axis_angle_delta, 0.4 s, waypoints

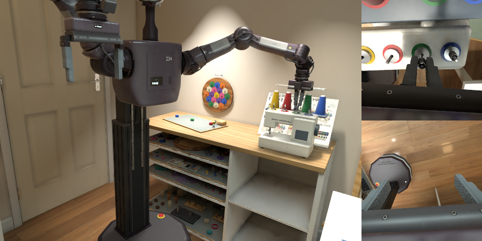R 399 -433 1201, 0 0 -100, 0 -100 0, 110. L 491 635 1026, 0 0 -100, 100 2 0, 13. Base. Camera 959 -711 1251, -68 69 -25, 71 71 3

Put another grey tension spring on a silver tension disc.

right position: 0.0 0.0 0.0; rotation: 0.51 -0.86 -0.07 0.1
left position: 0.1 0.0 -0.4; gripper: 1.1
base: 0.0 0.0 0.0
